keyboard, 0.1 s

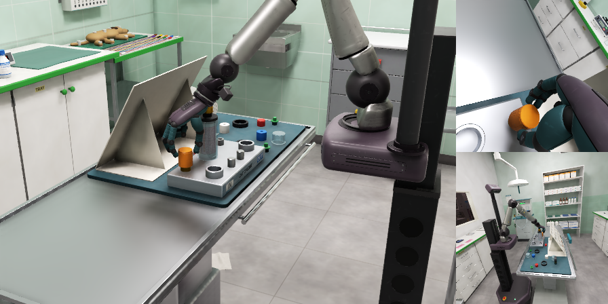R -110 524 1316, 0 100 1, -95 1 -31, 42, tips 15 18 125, 24 75 125, 6 75 125, -10 40 66, -21 39 60. Base. Camera 635, 0 37 93, 100 0 0

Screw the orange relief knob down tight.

> s1 q6
